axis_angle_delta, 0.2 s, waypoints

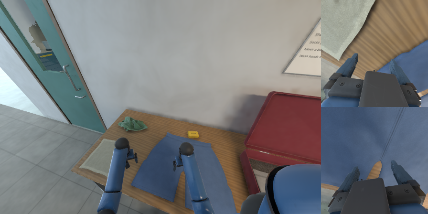R 402 -225 63, 0 0 -100, 0 -100 0, 94. L 509 126 64, 0 0 -100, 0 -100 0, 94. Base. Head -12 38. Camera 114 -18 836, 77 -16 -61, -21 -98 0

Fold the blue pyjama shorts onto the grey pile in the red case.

right position: 5.6 -0.2 -0.8; rotation: -0.08 -0.40 -0.91 5.5; gripper: 8.3
left position: -2.3 -0.9 -0.7; rotation: 0.00 0.00 -1.00 5.1; gripper: 8.3
base: 0.0 0.0 0.0
head: 0.1 0.0
